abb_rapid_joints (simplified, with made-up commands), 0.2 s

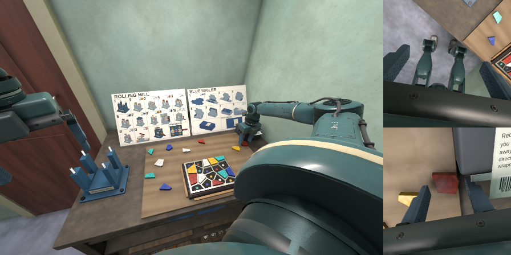R joints 31 91 -54 70 100 -68 0, 318 -663 45, 0 0 -100, -39 -92 -1, 55. L joints 112 21 -85 94 -68 101 -104, 414 44 336, 0 0 -100, 0 -100 0, 110. Torso joints 409. Base. Head -41 35. Camera 96 -58 534, 62 -54 -57, -66 -75 0
T_ROB_R: MoveAbsJ [30.9,91.0,-54.4,70.1,99.5,-68.2,0.4], v10, fine, tool0;
T_ROB_R: g_MoveTo 54.6;
T_ROB_L: MoveAbsJ [112.3,21.3,-84.9,93.7,-68.1,101.3,-104.4], v10, fine, tool0;
T_ROB_L: g_MoveTo 110.0;
Set_torso [408.9];
Set_base [0.0,0.0,0.0];
Set_head [-41.0,35.0];

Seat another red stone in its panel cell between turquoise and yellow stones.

T_ROB_R: MoveAbsJ [30.8,90.9,-54.5,70.2,99.4,-67.9,0.3], v10, fine, tool0;
Set_base [0.1,0.0,0.0];
